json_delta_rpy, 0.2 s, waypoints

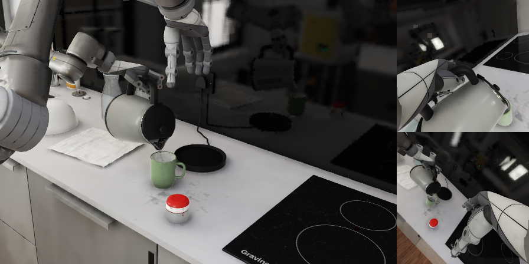R 333 -454 432, 0 0 -100, 100 0 0, 104, tips 9 -10 133, 25 112 135, 7 113 135, -11 113 131. L 619 -194 247, 7 -38 -92, -75 58 -30, 0, tips 25 -80 122, 25 -85 104, 6 -52 79, -13 -48 75. Camera -430 -835 661, 84 37 -39, 42 -91 5

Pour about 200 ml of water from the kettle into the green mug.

{"right": {"position": {"x": -0.8, "y": 0.2, "z": 0.3}, "rotation": {"roll": -0.1, "pitch": -0.1, "yaw": 0.0}}, "left": {"position": {"x": -0.6, "y": 0.9, "z": 3.7}, "rotation": {"roll": 1.1, "pitch": -0.6, "yaw": 0.0}, "thumb": {"thumb_x": 3.6, "thumb_y": -14.8, "thumb_z": -11.9}, "index": {"index_x": -0.2, "index_y": 5.8, "index_z": -0.7}, "middle": {"middle_x": 0.0, "middle_y": -0.2, "middle_z": -2.7}, "ring": {"ring_x": -0.3, "ring_y": -1.8, "ring_z": -4.2}}}
